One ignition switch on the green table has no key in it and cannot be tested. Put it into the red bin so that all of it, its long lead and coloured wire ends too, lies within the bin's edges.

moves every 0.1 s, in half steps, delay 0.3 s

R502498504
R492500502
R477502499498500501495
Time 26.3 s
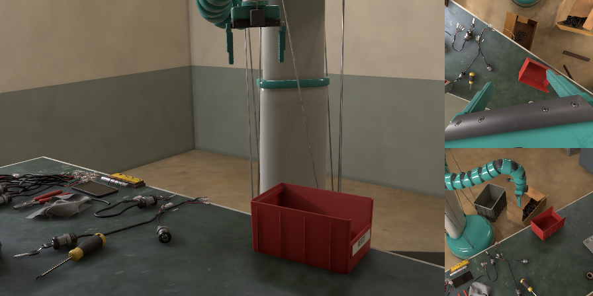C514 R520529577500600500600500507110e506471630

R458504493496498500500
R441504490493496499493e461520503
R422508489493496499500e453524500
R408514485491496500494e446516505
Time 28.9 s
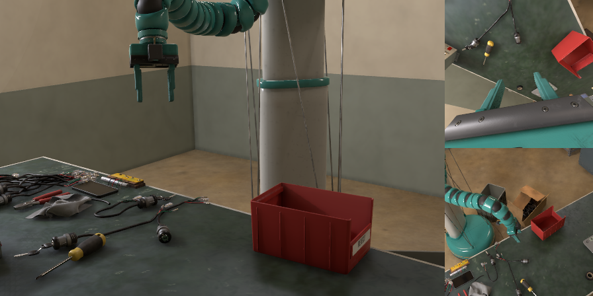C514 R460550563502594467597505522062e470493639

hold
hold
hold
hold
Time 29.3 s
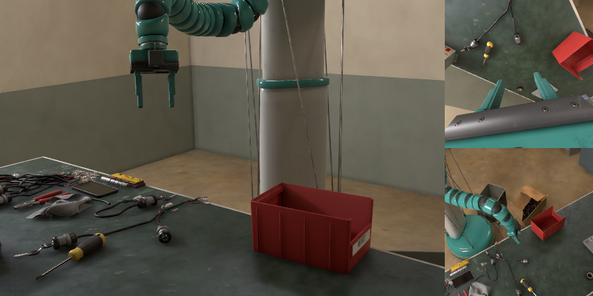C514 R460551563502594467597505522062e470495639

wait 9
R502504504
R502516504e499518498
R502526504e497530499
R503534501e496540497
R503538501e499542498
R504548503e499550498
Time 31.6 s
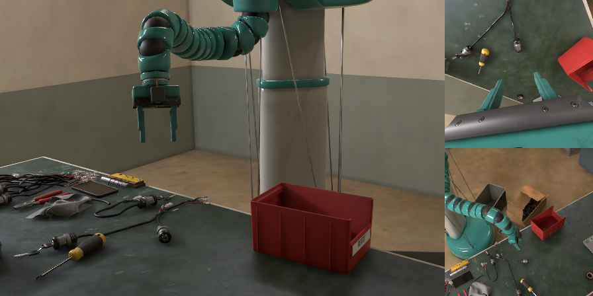C514 R460575563502594467597505522062e470518639

R501544502e497546499
R502544504e499548498
R502542504e499548498
R501542502e499546498
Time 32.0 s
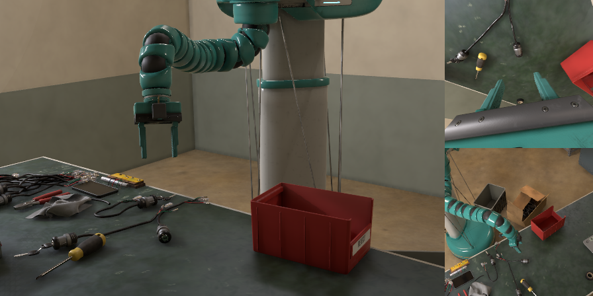C514 R460585563502594467597505522062e470528639

R501544502e497548499
R504546503e499550498
R504546503e501548497
R501546502e497548499
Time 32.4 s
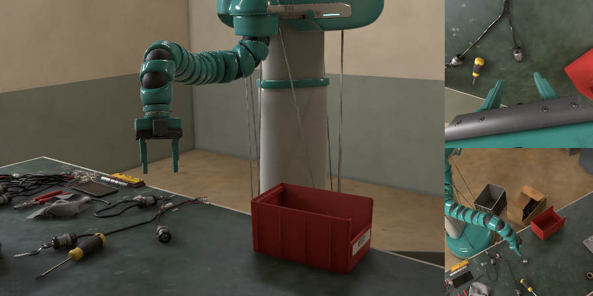C514 R460594564502594467597505522062e470538639

R501544502e497548499
R501542502e499548498
R501540502e499546498
R501536502e498544496
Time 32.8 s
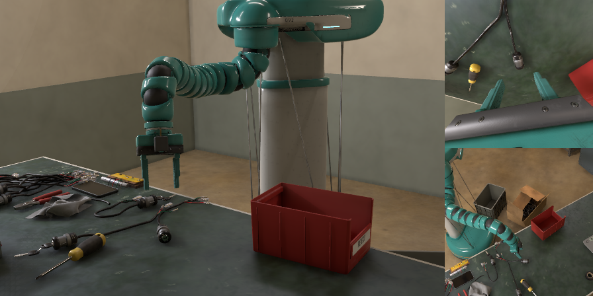C514 R460606564502594467597505522062e470548640

R504528503e499536498
R504518503e499526498
Re497510499
hold
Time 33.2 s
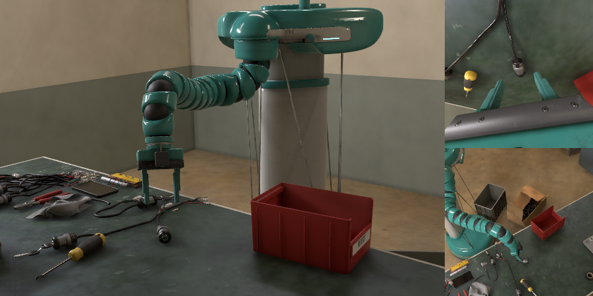C514 R460613563502594467597505522062e470557639

hold
hold
R501500502
hold
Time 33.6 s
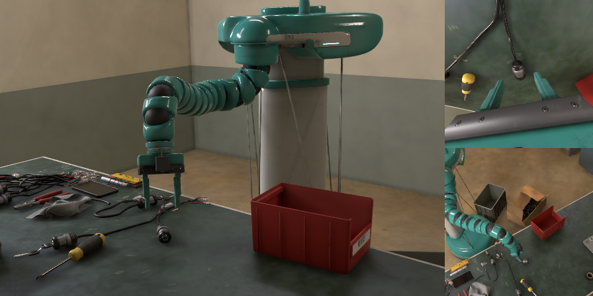C514 R460614564502594467597505522062e470558639

R502502499500500500492
R502512495498500501500
R502524490
R503538485498498501500
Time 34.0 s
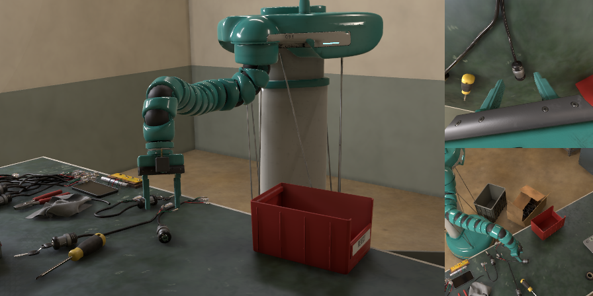C514 R460615563503594467597505522062e470558639

R501544481496498502500
R504548482496500502500
R502546486
R502534487
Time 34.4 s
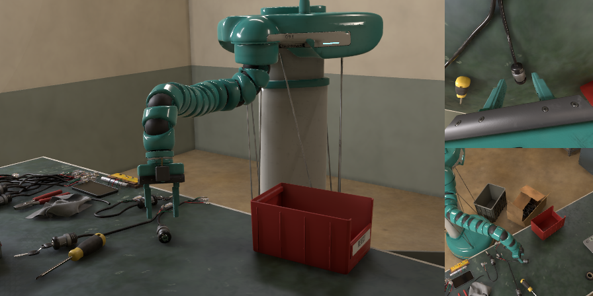C514 R460624559502594465597506523054e471561637

R503520494
R502508499
R503502501
hold
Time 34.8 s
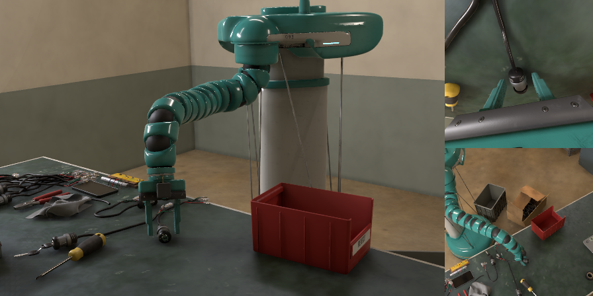C514 R460630557502594465597506522054e472565634

R501498502500500500460
R501498502500500500460
R504498503500500500460
R504498503
R501498502500500500460
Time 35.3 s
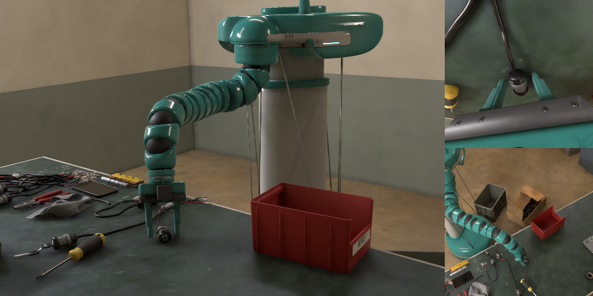C514 R460631557502594465597506522054e472565634

R501498502500500500490
R501498502500500500490
R502498504500500500490
hold
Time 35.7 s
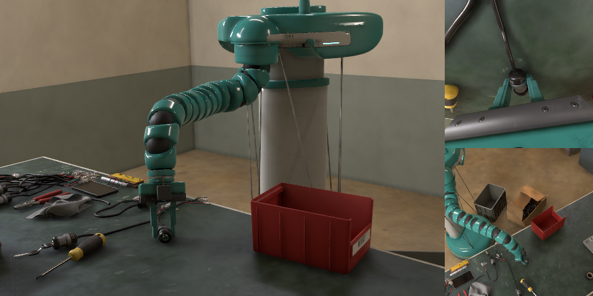C514 R460631557502594465597506522031e472565634

hold
hold
hold
hold
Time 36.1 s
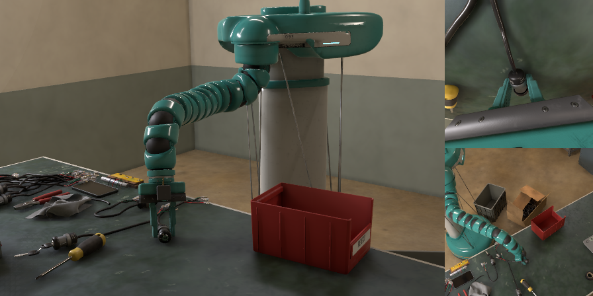C514 R460631557502594465597506522031e472565634

hold
R504496503
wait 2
R502480504
R504462503498500501500
R504440503
R503424501496500502500
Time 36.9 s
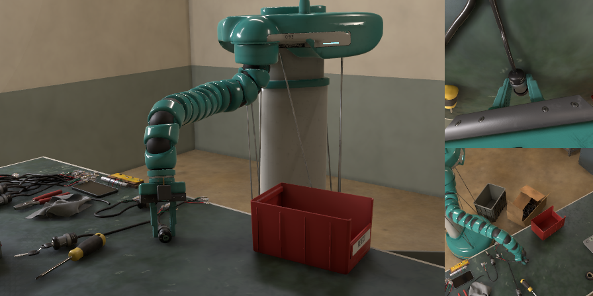C514 R461631557502594465597506522031e472564634

R503404496492502502500
R507392496490502503500
R510384493487502505500
R511382492486502507500
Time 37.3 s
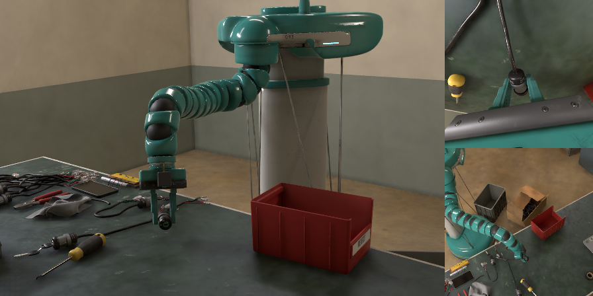C514 R461618557501593463597507522031e472559636

R513380491484502508500
R517380489483502507500
R521382489483502507500
R525384487481502508500
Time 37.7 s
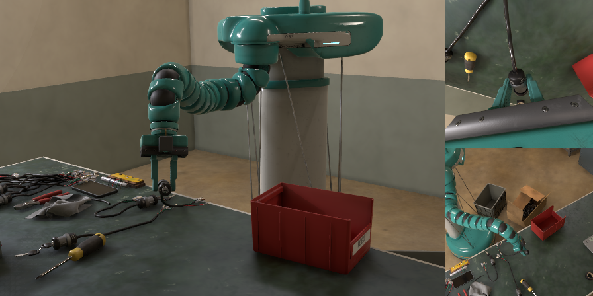C514 R463595556497589455597513519031e474550638

R528384485481502508500
R530384484481502508500
R535386484480502508500
R538388482480504508500e530462493
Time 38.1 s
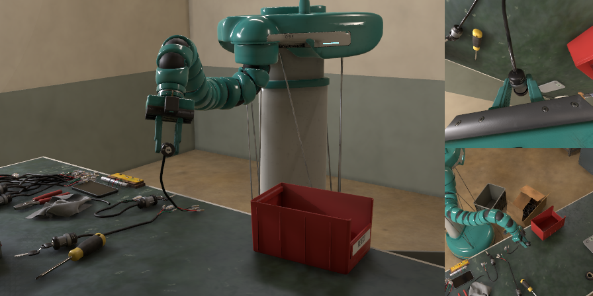C514 R467571553492582444597520515031e478541638

R546392480479504507500e543470478
R553396477479504507500e549472477
R559402474480504508500e557476475
R566406470478502509500e563470474
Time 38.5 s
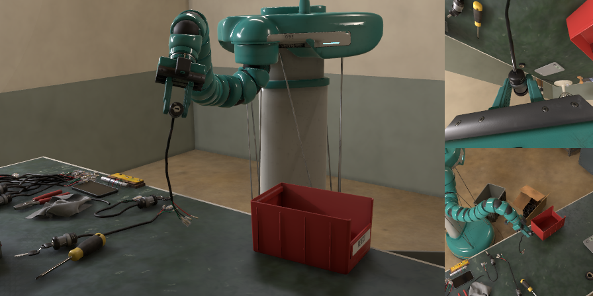C514 R474548549487573433596526510031e485532636

R575414467478502509500e571476472
R584422467480502508500e580486472
R591438466481502508500e589494467
R593454462483504507500e594502469
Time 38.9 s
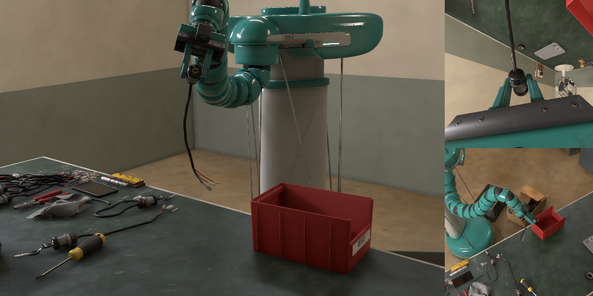C514 R487528544482562423595532504031e498526632

R588466465485504506500e594510469
R587480468488502504500e585510476
R577490471491502505500e572510483
R573496475493500504500e569512482
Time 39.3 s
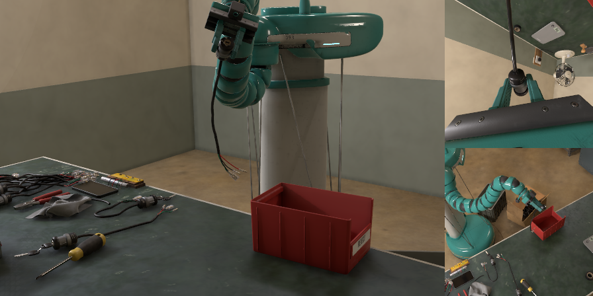C514 R507516535479550416593536498031e518525626

R567502476493500504500
R563506478
R553508481496500502500e546508489
R544506486496500502500e546514489
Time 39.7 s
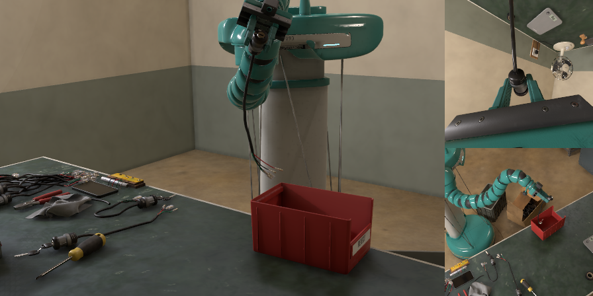C514 R521515530478546414593538496031e532527622

R532506492
R521502496
R507498501
hold
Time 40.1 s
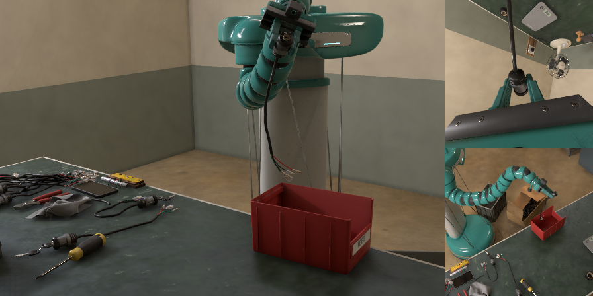C514 R531517526477543413592539494031e541529621

hold
hold
hold
hold
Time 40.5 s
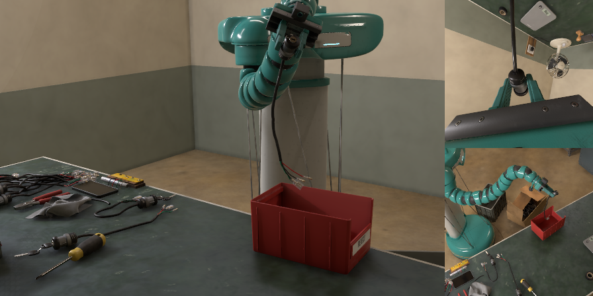C514 R533518526476543413592539494031e542529621

hold
hold
hold
hold
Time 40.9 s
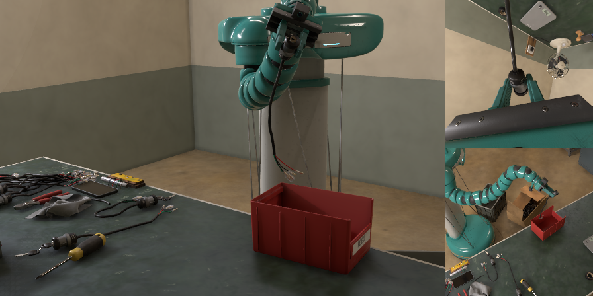C514 R533518526476543413592539494031e542529621

R502498504
R504510503
R504524503502498499500
R508544503505496497500
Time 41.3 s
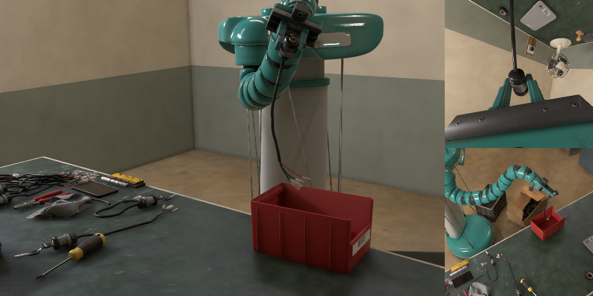C514 R533518526476543413592539494031e542529621

R515558503507494496500
R527572504510492497500
R536578504512490498500
R547586503515486499500
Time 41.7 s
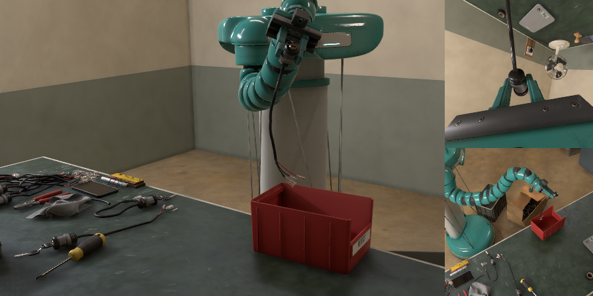C514 R533525526479545413593538497031e542536620

R550586501516484501500
R555586501516484501500
R556586500516482501500
R557584497515480499500
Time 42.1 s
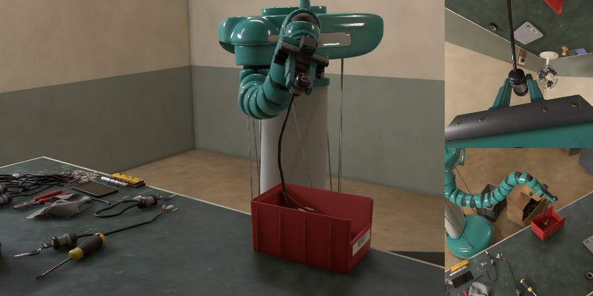C514 R542544526487554417593536510031e544546620

R552584495513480500500
R547588496514478502500
R543592496514476502500
R533592494514474502500
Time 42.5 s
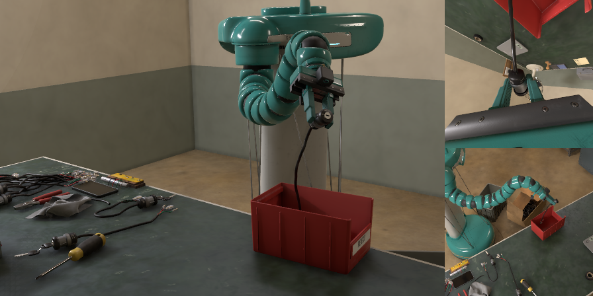C514 R553563525498563423590535526031e546554619

R526592493513472500500
R517590493512472501500
R506586495509474500500
R498582496509476500500
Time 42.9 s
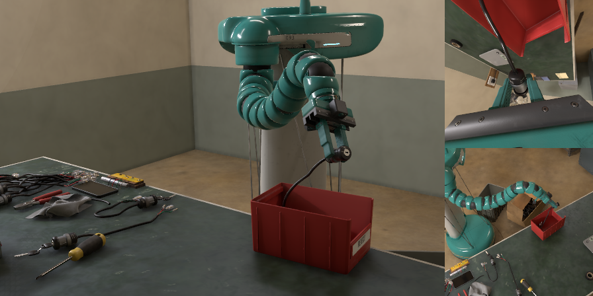C514 R561583523510571430583532545031e542560617

R491576496506476499500
R487574498506478499500
R485568497504482500500
R485562497503488501500
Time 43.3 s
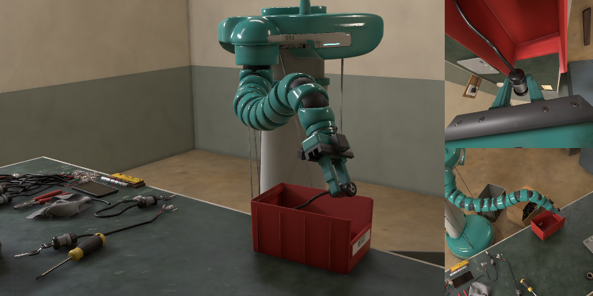C514 R561598522520575437575530560031e535565615

R487556498500492500500
R490548498500494500500
R493544499
R494540501
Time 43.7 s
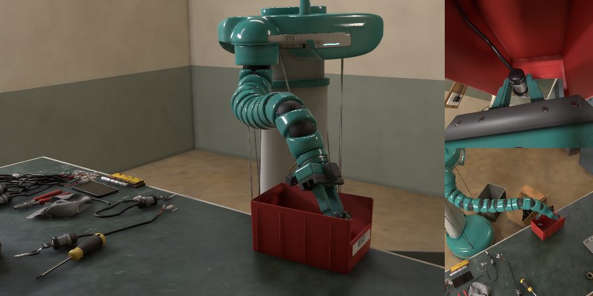C514 R558613521528577443567527569031e530567613

R498534501
R500526500
R501522502
R500512504
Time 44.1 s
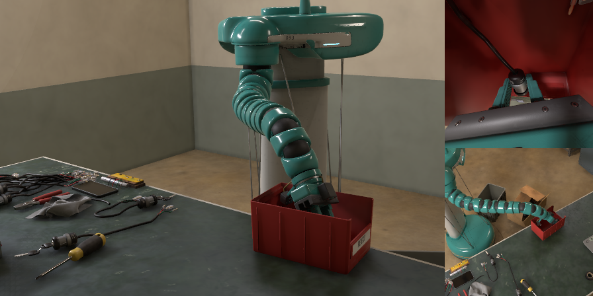C514 R556623520529577443566527570031e529571612

hold
hold
hold
R500498504500500500511
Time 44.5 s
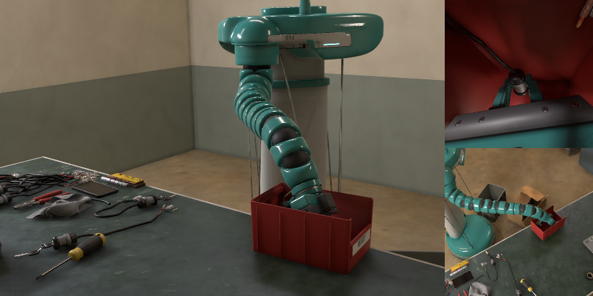C514 R556627520529577443566527570031e530573612

hold
hold
R501498502
hold
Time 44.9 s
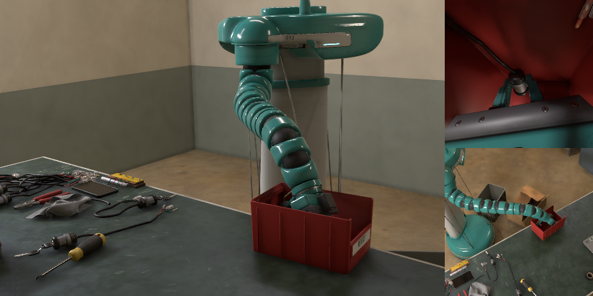C514 R556627520529577443566527570031e530573612

hold
R503496505500500500503
R502484504
R502470504498500501505
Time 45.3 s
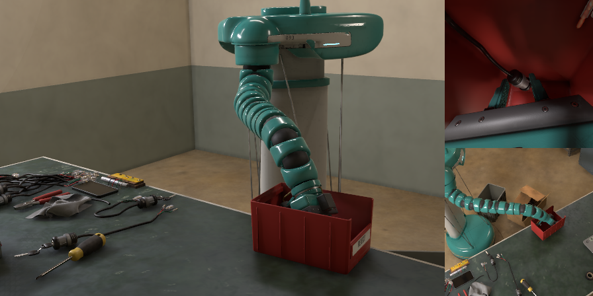C514 R556627520529577443566527570042e530572611

R502448504
R503430505e494456501
R506410508500500500500e496444500
R503402514501500502500
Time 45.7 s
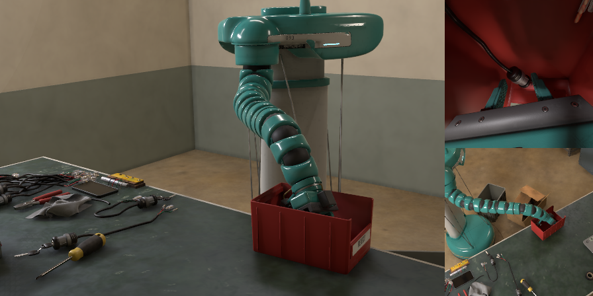C514 R556624520528577443566528570050e529571612

R492408529506500511500
R477420542507500521500
R463440551510500528500
R458458554512500532500
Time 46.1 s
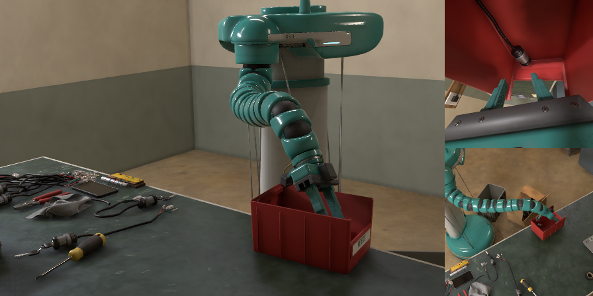C514 R556603523526578443565529570050e529561614

R454466554511498535500
R453468552511498535500
R459474546511500530500
R469478539510500524500
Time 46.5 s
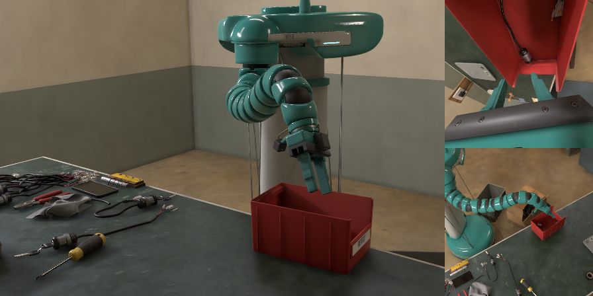C514 R547593533508585448558538572050e530556618

R478484527507500517500
R485490519506500511500e496482505
R495496512503500505500
hold
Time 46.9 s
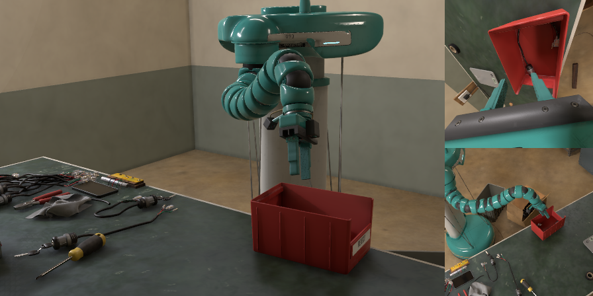C514 R540588540494588452551544574050e531551621

hold
hold
hold
hold
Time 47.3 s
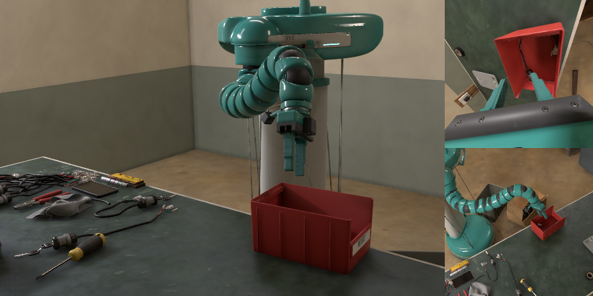C514 R538588542491588454550544575050e530550622

hold
hold
hold
hold
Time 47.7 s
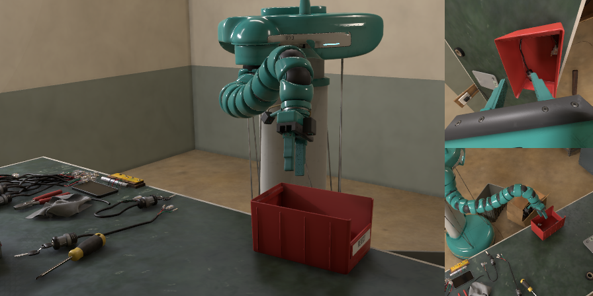C514 R538588542491588454550544575050e530550622

hold
hold
hold
hold
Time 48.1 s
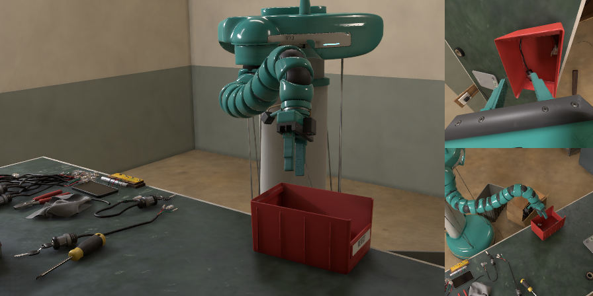C514 R538588542491588454550544575050e530550622

done
